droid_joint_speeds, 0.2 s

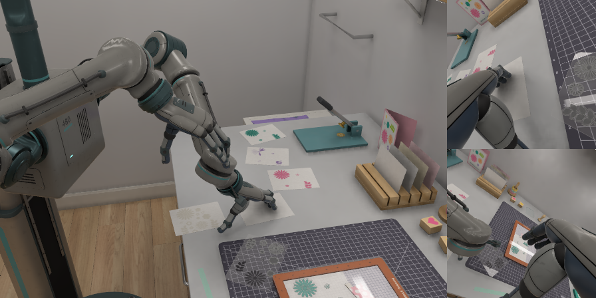R joints 155 59 57 113 81 85 -168, 493 -181 1070, 0 0 -100, 98 22 0, 93, tips 15 -10 122, 21 103 119, 4 105 123, -13 105 119, -28 101 98. L joints 120 -8 42 78 85 81 -85, 569 -20 780, -9 -5 -99, -66 -74 10, 93, tips 15 37 105, 21 -131 99, 4 -132 102, -12 -132 100, -32 -124 77. Torso joints 679. Camera 700 -842 1508, -19 83 -52, 98 21 -2

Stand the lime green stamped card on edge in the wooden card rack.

[0.00, 0.00, 0.00, 0.00, 0.00, 0.00, 0.00, 0.00, 0.000, 0.000, 0.000, 0.000, 0.000, 0.000, 0.000, 0.000, 0.000, 0.000, 0.000, 0.000, 0.000, 0.000, 0.000, 0.03, 0.00, 0.02, 0.07, -0.01, 0.00, 0.05, 0.00, 0.000, 0.000, 0.000, 0.000, 0.000, 0.000, -0.005, -0.002, 0.004, 0.000, 0.000, 0.000, 0.000, 0.000, 0.000, 0.000]
